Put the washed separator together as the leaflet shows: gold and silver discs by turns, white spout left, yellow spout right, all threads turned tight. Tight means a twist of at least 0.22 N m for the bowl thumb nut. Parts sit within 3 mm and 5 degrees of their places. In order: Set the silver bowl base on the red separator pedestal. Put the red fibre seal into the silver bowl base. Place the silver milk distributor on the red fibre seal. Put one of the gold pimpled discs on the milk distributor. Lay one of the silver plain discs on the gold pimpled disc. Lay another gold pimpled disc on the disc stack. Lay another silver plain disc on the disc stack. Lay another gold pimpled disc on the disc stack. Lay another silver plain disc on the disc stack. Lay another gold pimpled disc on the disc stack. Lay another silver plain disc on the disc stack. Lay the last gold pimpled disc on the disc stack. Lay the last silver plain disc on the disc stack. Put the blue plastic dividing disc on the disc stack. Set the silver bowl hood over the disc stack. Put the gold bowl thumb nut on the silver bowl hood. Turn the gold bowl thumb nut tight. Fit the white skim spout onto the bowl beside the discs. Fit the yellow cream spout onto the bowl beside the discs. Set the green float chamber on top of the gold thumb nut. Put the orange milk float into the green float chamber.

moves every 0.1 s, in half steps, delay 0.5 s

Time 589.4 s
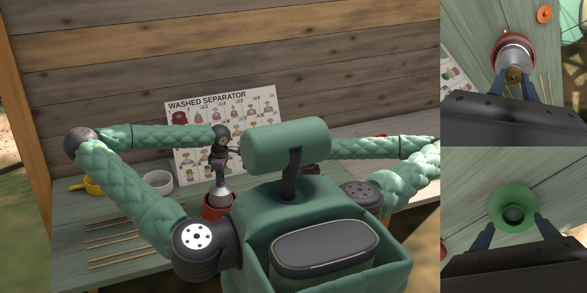C533 R588786600499600500600501503084e705706559 L498757582499600500448499415033e388677526

L501498498501610498500
L501498498500610500500e504516508
L499498497501610498500
L499498497501608498500e499514502
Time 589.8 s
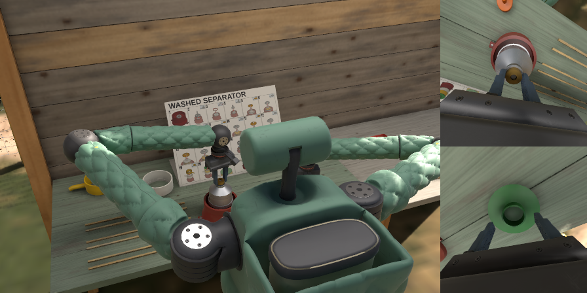C533 R588786600499600500600501503084e705706559 L498757582499600500406499466033e388679526

L499498497501602498513
L501498498500566500500
hold
hold
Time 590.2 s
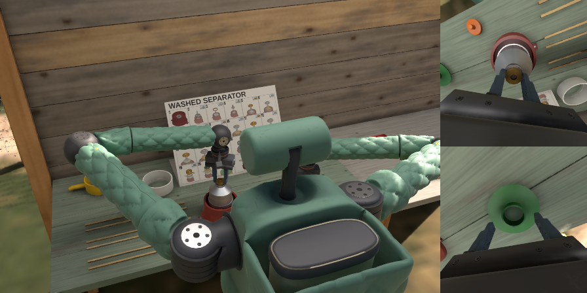C533 R588786600499600500600501503084e705706559 L498757582499600500415500553033e387681526

L499496497500492500500
L498496495500456500500e501498503
L499498497501416498500
L499498497503396499500e505496504
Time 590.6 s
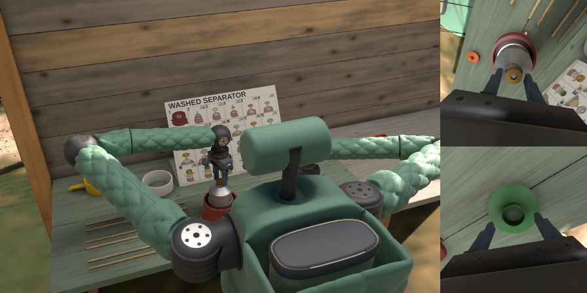C533 R588786600499600500600501503084e705706559 L498757582499600500442500581046e387682526

L499498497500394500500
L499496497500392500500e508496507
L499498497500390500500
L499496497502390501500e508494507
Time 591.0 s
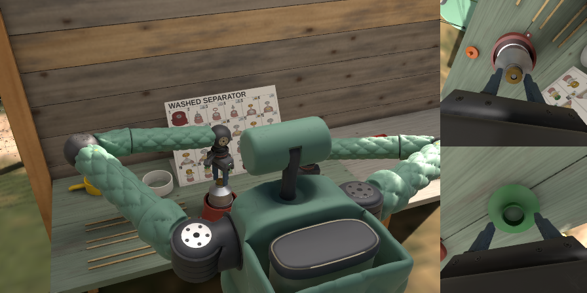C533 R588786600499600500600501503084e705706559 L498757582500600500419500559046e387682526

L499498497500392500500e508494507
L499496497500392500500
L499498497500392500500e505492504
L499498497502394501500
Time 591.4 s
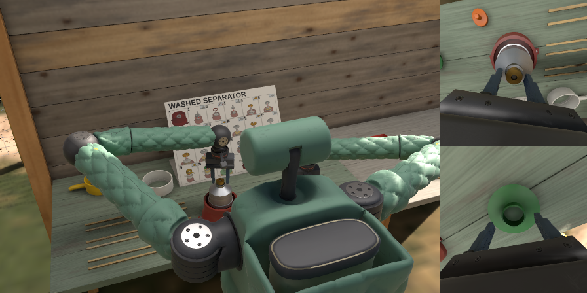C533 R588786600499600500600501503084e705706559 L498757582500600500401500484046e387680526

L499496497502392501500e508496507
L499496496501394498500e505494504
L499498496501392498500
L499498497500392500500e508494507
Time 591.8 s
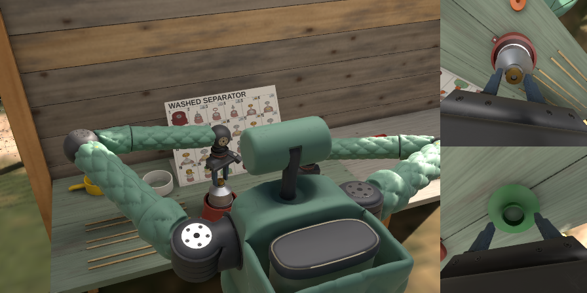C533 R588786600499600500600501503084e705706559 L498757582499600500442500418046e388677526

L501496498500392500500
L501496498500392500500e508492507
L499498497501394498500
L499498497501394498500e509492505
